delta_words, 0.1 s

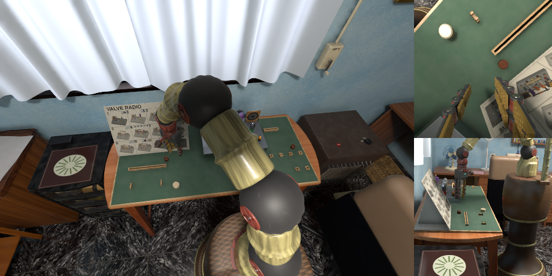R -166 841 509, 1 100 0, -84 1 55, 48. Base. Camera 959, 0 82 58, 100 0 0

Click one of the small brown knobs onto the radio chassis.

R left 45 down 10 away 1 ccw 6 B500500500
